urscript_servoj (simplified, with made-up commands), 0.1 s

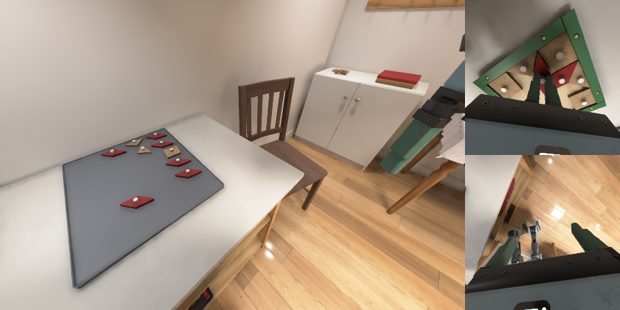R joints 151 58 -77 117 -58 114 -113, 386 -276 276, 0 0 -100, 0 -100 0, 110. L joints 130 109 -92 81 -92 93 -116, 263 745 47, 1 -1 -100, 100 4 1, 11. Torso joints 294. Base. Head 0 41. Camera 232 1 422, 75 1 -66, 1 -100 0
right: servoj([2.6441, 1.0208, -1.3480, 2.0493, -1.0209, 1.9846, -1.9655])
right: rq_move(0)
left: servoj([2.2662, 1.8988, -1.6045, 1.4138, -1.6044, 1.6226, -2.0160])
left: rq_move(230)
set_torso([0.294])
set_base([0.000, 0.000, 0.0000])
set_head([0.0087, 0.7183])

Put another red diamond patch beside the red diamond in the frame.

left: servoj([2.2600, 1.8993, -1.6197, 1.4140, -1.5991, 1.6021, -2.0113])
left: rq_move(255)
